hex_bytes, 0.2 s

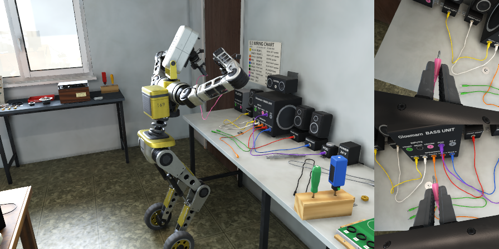R 280 339 1696, 51 82 26, 45 0 -89, 8. L 109 336 2036, 51 82 25, 45 0 -89, 9. Base. Camera 698, -1 33 95, 100 4 0

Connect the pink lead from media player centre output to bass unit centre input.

800800800800800800FF0800800800800800800FFF9377F9737
